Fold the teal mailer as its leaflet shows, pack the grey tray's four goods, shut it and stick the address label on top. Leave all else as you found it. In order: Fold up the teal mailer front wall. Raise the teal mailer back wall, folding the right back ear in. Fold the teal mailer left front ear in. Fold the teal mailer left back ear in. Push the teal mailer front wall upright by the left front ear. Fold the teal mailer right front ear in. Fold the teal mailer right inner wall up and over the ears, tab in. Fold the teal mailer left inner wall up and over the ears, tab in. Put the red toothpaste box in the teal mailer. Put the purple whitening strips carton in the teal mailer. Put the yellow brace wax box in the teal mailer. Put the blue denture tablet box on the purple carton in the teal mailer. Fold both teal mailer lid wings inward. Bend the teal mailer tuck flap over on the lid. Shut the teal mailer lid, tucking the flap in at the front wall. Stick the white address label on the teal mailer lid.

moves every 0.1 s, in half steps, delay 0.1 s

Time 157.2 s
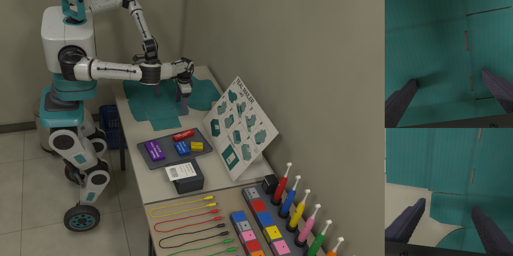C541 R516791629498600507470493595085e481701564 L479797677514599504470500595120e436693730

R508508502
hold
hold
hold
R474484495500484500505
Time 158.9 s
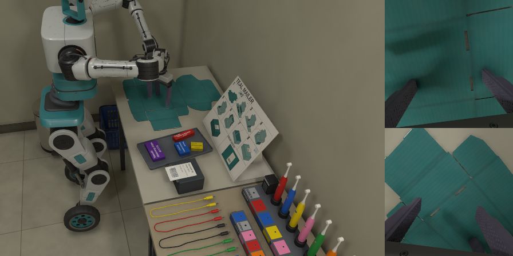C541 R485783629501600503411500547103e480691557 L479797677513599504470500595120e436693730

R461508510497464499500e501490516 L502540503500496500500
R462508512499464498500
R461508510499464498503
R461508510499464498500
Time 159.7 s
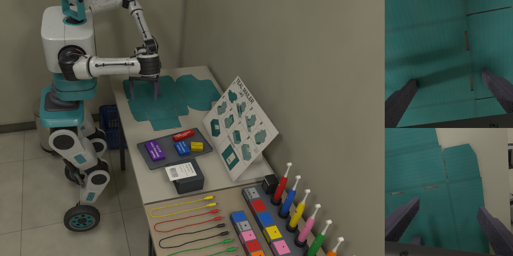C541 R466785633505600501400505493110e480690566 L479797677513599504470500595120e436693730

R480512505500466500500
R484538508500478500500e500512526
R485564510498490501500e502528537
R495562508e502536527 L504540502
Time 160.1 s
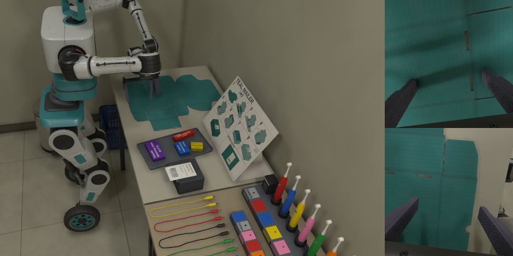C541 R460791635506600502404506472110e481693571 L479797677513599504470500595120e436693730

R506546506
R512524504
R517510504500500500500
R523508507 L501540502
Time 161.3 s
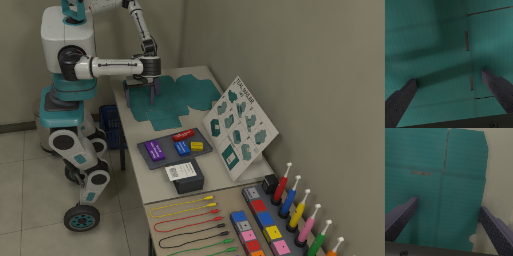C541 R462798636502600500405502470113e481698572 L479797677516599505470500595120e436693730

R532488510
R531480512
R530474514
R533472515
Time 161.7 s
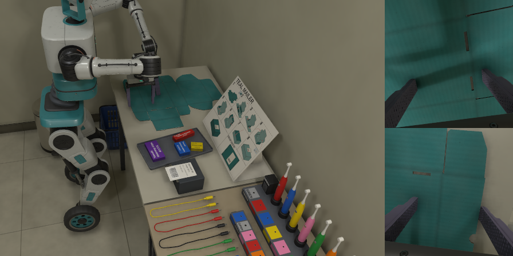C541 R464795636503600500405502469113e481696571 L480797677516599505469500595120e436693730

R536470513506506494507
R544466510505518492500
R527470498500524500500 L486540500499506506500
R516480499500518500500
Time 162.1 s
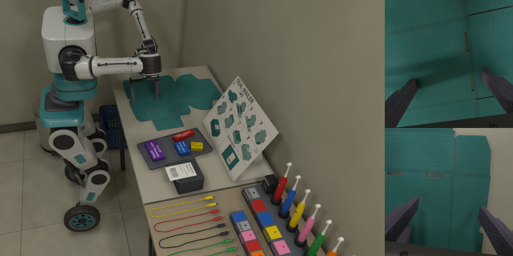C541 R470788638506600501402506480110e481692569 L480797677516599505469500595120e436693730

R506496499
hold
R503502501
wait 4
R501500502
hold
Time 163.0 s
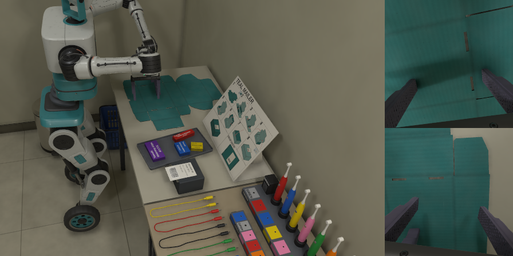C541 R471787637506600501402506483110e480692568 L480797677515599505469500595120e436693730

hold
hold
R484506501500496500489e499492506 L487514494497504511500
R467510500501492497478 L488492489496504519500
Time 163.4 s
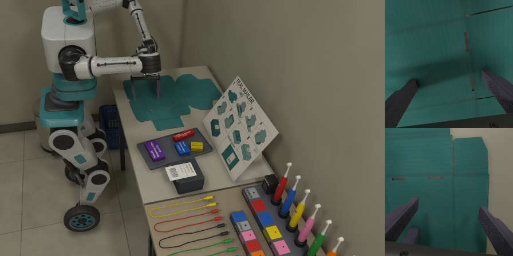C541 R469787637506600501402506482110e480691569 L479797677513599504469500595120e436693729

R458510498501490497500 L496486482493502526500
R456510497501488497473 L505488478491498531500
R456512497500490500500 L507498474490496537500
R458512498500490500493 L507500474490496537500
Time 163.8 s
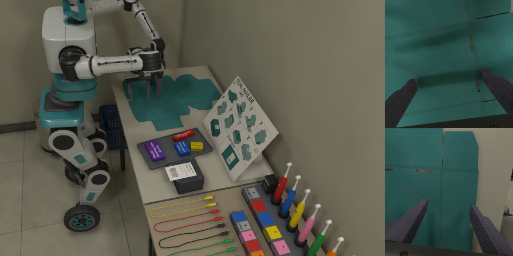C541 R460789637508600502404508474077e480691572 L479795672489599498468498595120e440697724

R464516503501490497500 L506498475489496535500
R474520507501492497500 L506500475490496532500
R488524515 L505512485494496520500
R502526518 L503526493
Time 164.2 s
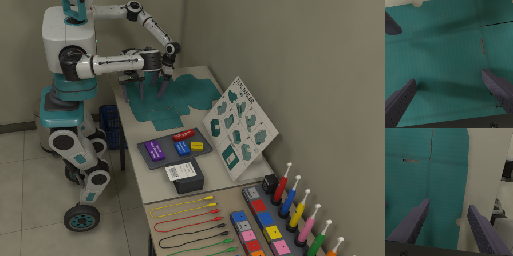C541 R454793639509600503406510469070e480694577 L480796667467594491466497594120e445706715

R504518514 L502532499500500500500e504514488
L501540502
L501540502
R504502500 L500540500
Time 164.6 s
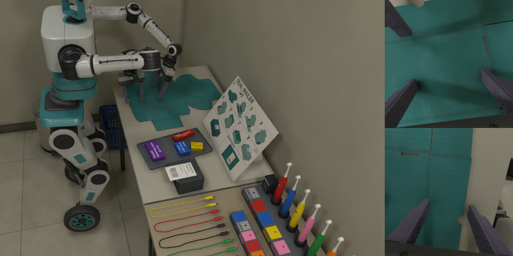C541 R454795640509600503406510469070e480695579 L480797667467594488467500594118e445707714

hold
hold
R504502500
hold
hold
L500540500
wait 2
R504512500
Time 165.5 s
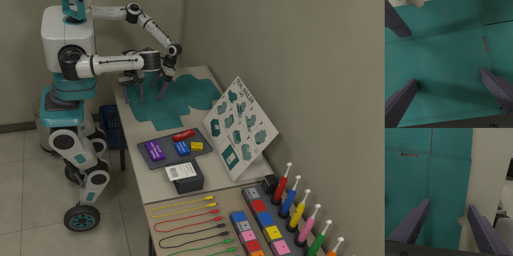C541 R454795640509600503406510469070e480695578 L480797667467594488467500594118e446707714

R503522498 L497540499
R507518500 L496540498
R514508503 L493540497
R522508505 L492540495
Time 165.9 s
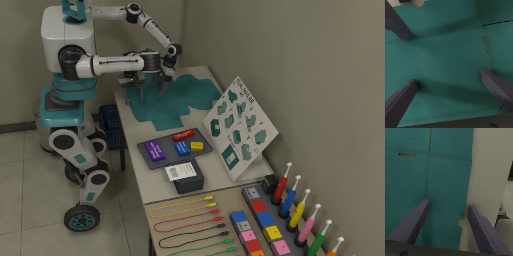C541 R454797640508600503406509468071e480697578 L480797667468594489467500594118e445706715

R531506509 L491540496504502502500
R535506511 L488540496505504504500
R539506513 L487540494505506504500
R539504513
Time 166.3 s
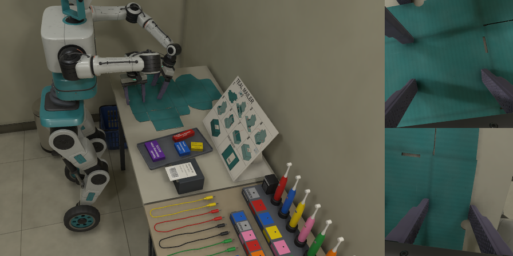C541 R456798641505600501406505467074e480698578 L480797667469594489467500594118e445706715

R538504512
hold
hold
R535502511504504491506 L480544494506508506500
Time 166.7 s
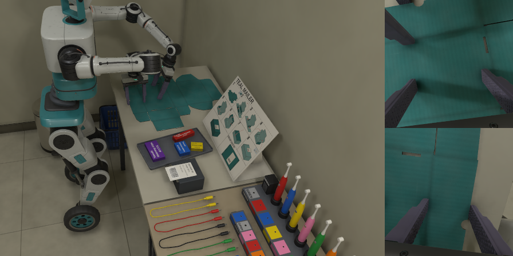C541 R457798641504600501406505467074e480698578 L481797667469595489467500594119e445706715

R537500510 L479546492509510506500
R538492512 L476546491508510509500
R541484512
R538476512
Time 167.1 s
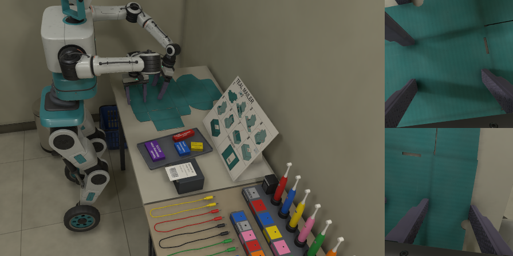C541 R457797641504600501406504467075e480697577 L481797667471595490468500595118e445706715

R541472512e499472491
R545472512e497468495 L475546494
R547472511e497476492
R544482510
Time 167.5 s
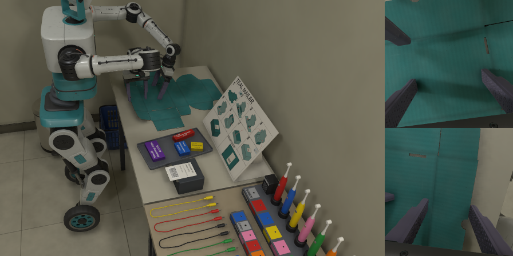C541 R459791641504600501406504467075e480693576 L481797667471595490468500595118e445706715

hold
hold
hold
R549496500504510488510 L479546497
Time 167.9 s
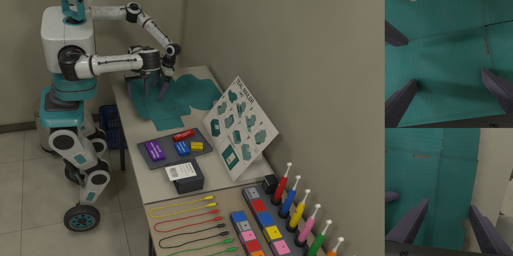C541 R459790642504600501406504467075e480693576 L481797667471595490468500595118e445706715

R563490491504516488515 L482544497506506510500
R567490482502516492500 L485544502506502510500
R540488477499514498529 L490542504505500508500
R539486476500516500500 L493540504504498507500
